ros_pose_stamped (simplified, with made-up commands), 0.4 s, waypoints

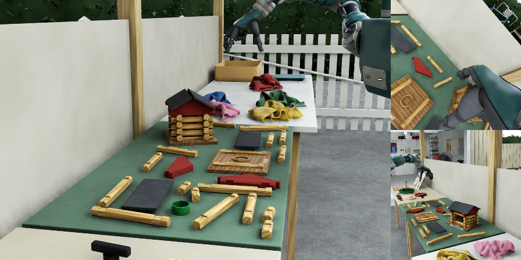R 403 -358 401, 1 0 -100, 100 -8 1, 96, tips 15 -12 123, 23 106 124, 6 106 125, -10 40 67, -21 39 60. Base. Camera 811 1352 524, -13 -96 -23, -99 14 -1
pose: {position: {x: 0.4032, y: -0.3581, z: 0.4008}, orientation: {x: 0.733, y: 0.680, z: 0.003, w: 0.003}}
gripper: {position: 0.0960}
thumb: {thumb_x: 0.0151, thumb_y: -0.0123, thumb_z: 0.1230}
index: {index_x: 0.0233, index_y: 0.1055, index_z: 0.1243}
middle: {middle_x: 0.0061, middle_y: 0.1063, middle_z: 0.1253}
ring: {ring_x: -0.0098, ring_y: 0.0399, ring_z: 0.0667}
little: {little_x: -0.0211, little_y: 0.0389, little_z: 0.0601}
base: {forward: 0.0000, left: 0.0000, turn_left: 0.000}

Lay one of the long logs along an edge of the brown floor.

pose: {position: {x: 0.3929, y: -0.4805, z: 0.4039}, orientation: {x: 0.855, y: 0.519, z: 0.019, w: 0.015}}
thumb: {thumb_x: 0.0149, thumb_y: -0.0120, thumb_z: 0.1231}
index: {index_x: 0.0226, index_y: 0.1056, index_z: 0.1243}
middle: {middle_x: 0.0062, middle_y: 0.1063, middle_z: 0.1253}
ring: {ring_x: -0.0098, ring_y: 0.0399, ring_z: 0.0664}
little: {little_x: -0.0209, little_y: 0.0389, little_z: 0.0600}
